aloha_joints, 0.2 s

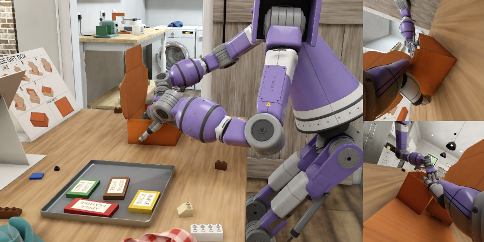R joints 74 43 -69 71 135 -65 -93, 457 -107 786, -15 46 -87, -1 88 47, 30, tips 56 104 74, 27 143 97, 4 153 102, -17 143 99. L joints 30 33 -14 112 69 -51 -84, 485 122 816, 62 -16 -77, -1 98 -21, 41, tips 15 -20 124, 21 -78 126, 4 -75 126, -12 -74 121. Torso joints 415. Base. Camera 164 1384 1248, 15 -95 -29, -99 -16 1
[0.516, 0.580, -0.248, 1.950, 1.200, -0.897, -1.460, 0.43, 0.015, -0.020, 0.124, 0.021, -0.078, 0.126, 0.004, -0.075, 0.126, -0.012, -0.074, 0.121, 1.284, 0.753, -1.206, 1.244, 2.352, -1.138, -1.624, 0.31, 0.056, 0.104, 0.074, 0.027, 0.143, 0.097, 0.004, 0.153, 0.102, -0.017, 0.143, 0.099, 0.415, 0.000, 0.000, 0.000]

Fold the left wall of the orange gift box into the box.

[0.551, 0.590, -0.286, 1.973, 1.089, -0.944, -1.398, 0.38, 0.015, -0.020, 0.123, 0.021, -0.075, 0.126, 0.004, -0.075, 0.125, -0.012, -0.072, 0.121, 1.263, 0.748, -1.205, 1.239, 2.349, -1.124, -1.649, 0.32, 0.057, 0.103, 0.075, 0.027, 0.143, 0.097, 0.004, 0.153, 0.102, -0.017, 0.143, 0.099, 0.415, 0.000, 0.000, 0.000]
